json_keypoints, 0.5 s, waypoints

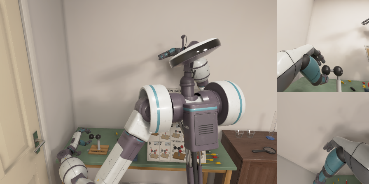R 619 -56 710, 24 89 -38, 94 -31 -13, 119, tips 21 -14 152, 30 130 154, 6 130 155. L 564 511 128, 61 -70 -37, -63 -14 -77, 47, tips 21 -24 153, 34 -92 154, 9 -92 154. Base. Camera -762 471 926, 92 -24 -32, -25 -97 1
{"right": {"points": [590.3, -162.7, 755.7, 554.0, -34.0, 719.1, 684.9, -77.1, 701.3], "thumb": [21.3, -13.6, 151.9], "index": [29.9, 129.6, 153.6], "middle": [5.8, 130.2, 154.5]}, "left": {"points": [491.2, 595.2, 172.5, 543.1, 506.0, 102.6, 585.1, 515.4, 154.1], "thumb": [21.1, -24.1, 153.2], "index": [33.9, -91.7, 154.4], "middle": [9.2, -91.5, 154.4]}, "base": [0.0, 0.0, 0.000]}

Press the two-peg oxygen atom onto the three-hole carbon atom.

{"right": {"points": [589.7, -161.9, 755.8, 554.0, -33.0, 719.1, 684.8, -76.7, 701.8], "thumb": [21.2, -13.5, 151.9]}, "left": {"points": [476.3, 619.0, 206.1, 528.3, 534.0, 131.0, 567.8, 536.4, 186.5], "thumb": [20.8, -23.8, 153.2], "index": [33.9, -91.8, 154.3], "middle": [9.1, -91.9, 154.4]}, "base": [-0.1, -0.4, -0.001]}
